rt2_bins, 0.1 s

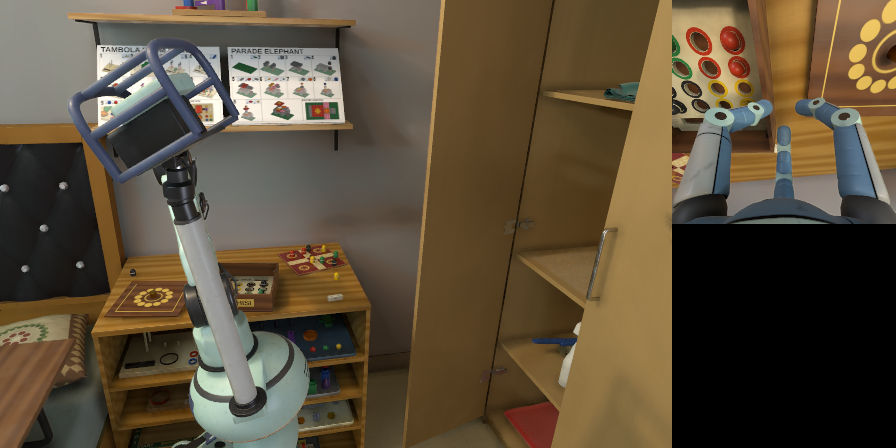R 34 -467 101, -2 -4 -100, 75 -66 1, 31, tips 0 -24 147, 21 12 147, -20 12 147. Base. Camera -150 1083 858, -18 -91 -36, -98 19 1

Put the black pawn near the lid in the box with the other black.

0 144 118 128 126 128 129 200 128 128 128 128 128 128 128 128 128 128 128 128
